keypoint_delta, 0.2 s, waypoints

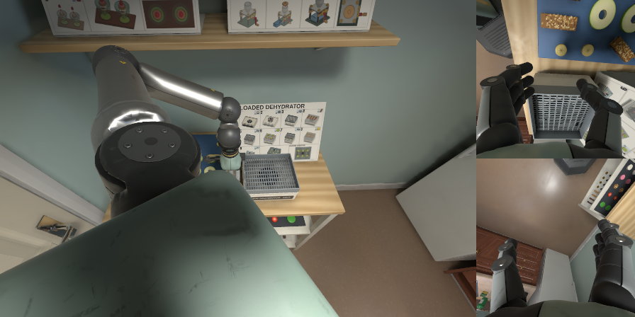R 514 324 -74, 0 100 0, -53 0 85, 126, tips 0 -75 145, 23 74 147, 0 74 147, -23 74 147. L -28 640 416, 0 100 3, -4 -3 100, 71, tips 0 45 145, 23 -44 147, 0 -44 147, -23 -44 147. Base. Head 58 52. Camera 784, 0 79 61, 100 0 0

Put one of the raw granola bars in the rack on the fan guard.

R500500500500501500500501500 L451520493496493533500507495t500511500i500490500m500490500r500490500 B500500500 E498500
